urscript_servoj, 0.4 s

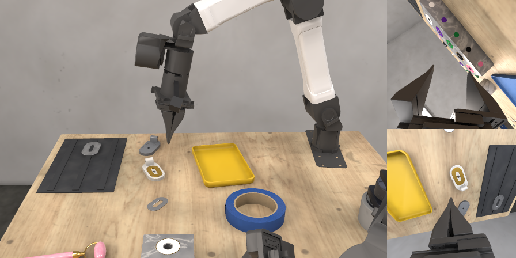R joints 12 17 97 55 89 86, 431 -172 71, 18 5 -98, 94 28 19, 0. L joints -49 -44 153 29 34 3, 276 334 118, 87 -25 -42, -9 76 -64, 75. Camera 296 692 504, 8 -90 -42, -100 -9 0
servoj([0.2140, 0.3036, 1.6884, 0.9598, 1.5588, 1.4982]) # right
rq_move(255) # right
servoj([-0.8570, -0.7755, 2.6685, 0.5132, 0.6009, 0.0454]) # left
rq_move(0) # left

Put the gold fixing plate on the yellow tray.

servoj([0.2740, 0.6143, 1.2941, 1.2116, 1.6151, 1.3727]) # right
rq_move(254) # right
